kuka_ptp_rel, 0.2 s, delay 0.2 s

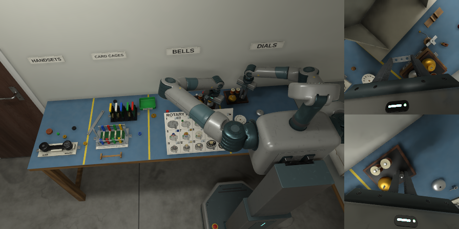R joints 77 14 -103 70 -97 70 -81, 679 -57 41, 0 0 -100, -65 -76 0, 15. L joints 85 41 -109 112 -99 77 34, 513 225 108, -9 8 -99, 62 79 0, 65. Torso joints 907. Base. Camera -422 523 1421, 58 -3 -81, -7 -100 -2

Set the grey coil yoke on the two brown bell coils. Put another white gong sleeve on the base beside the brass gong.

R: PTP_REL {A1 -0.01, A2 -0.01, A3 0.00, A4 -0.05, A5 0.02, A6 0.00, A7 -0.04}
R: GRIP(0.0)
L: GRIP(54.9)
